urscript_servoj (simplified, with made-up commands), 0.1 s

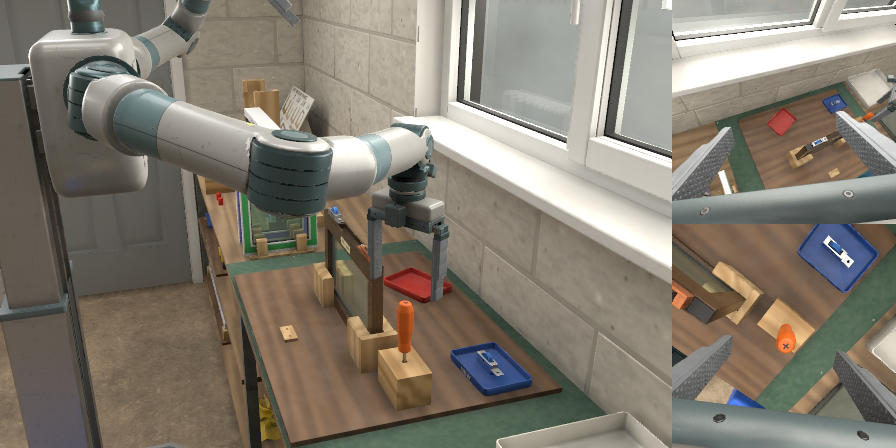R joints 79 62 -88 107 -97 85 15, 560 -386 249, 0 0 -100, 50 -87 0, 128. L joints 93 66 -39 119 -76 90 45, 524 298 691, 56 -47 -68, -35 -88 31, 128. Torso joints 835. Base. Camera 122 -1388 782, 27 89 -36, 95 -30 -1
right: servoj([1.3813, 1.0777, -1.5286, 1.8659, -1.6971, 1.4758, 0.2703])
right: rq_move(0)
left: servoj([1.6221, 1.1478, -0.6836, 2.0772, -1.3237, 1.5777, 0.7891])
left: rq_move(0)
set_torso([0.835])
set_base([0.000, 0.000, 0.0000])

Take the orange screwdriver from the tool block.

right: servoj([1.3729, 1.0773, -1.5313, 1.8623, -1.7030, 1.4673, 0.2722])
set_base([0.000, 0.000, 0.0002])
